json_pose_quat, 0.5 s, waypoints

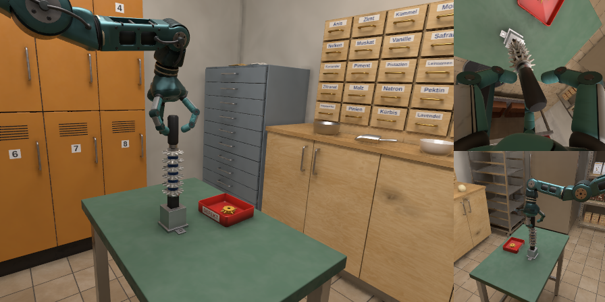R 639 13 264, 1 -30 -96, 5 -95 30, 45, tips 0 -31 137, 26 15 136, -27 15 137. Base. Camera 325 -635 391, 59 78 -23, 80 -60 4
{"arm": {"position": [0.639, 0.013, 0.264], "rotation": [0.150, 0.988, 0.025, 0.003], "gripper": 0.045, "thumb": [0.000, -0.031, 0.137], "index": [0.026, 0.015, 0.136], "middle": [-0.027, 0.015, 0.137]}, "base": [0.000, 0.000, 0.000]}

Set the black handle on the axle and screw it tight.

{"arm": {"position": [0.622, -0.013, 0.338], "rotation": [0.128, 0.987, -0.101, -0.012], "gripper": 0.068, "thumb": [0.000, -0.042, 0.151], "index": [0.038, 0.021, 0.151], "middle": [-0.036, 0.021, 0.150]}}
